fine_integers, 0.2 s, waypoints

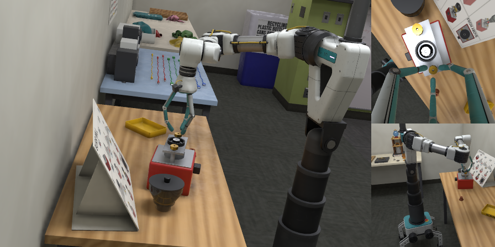R 501 -131 190, 0 0 -100, 36 -93 0, 35, tips 0 -24 199, 21 12 199, -21 12 199. Base. Camera 923 1397 772, -26 -91 -33, -96 23 14
50138,-13101,18954,30852,5827,25,3518,0,-2392,19950,2102,1172,19942,-2089,1179,19945,0,0,0

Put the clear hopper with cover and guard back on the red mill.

50116,-13072,19212,30848,5839,-1,3489,0,-2385,19953,2122,1171,19947,-2119,1184,19949,7,-12,1
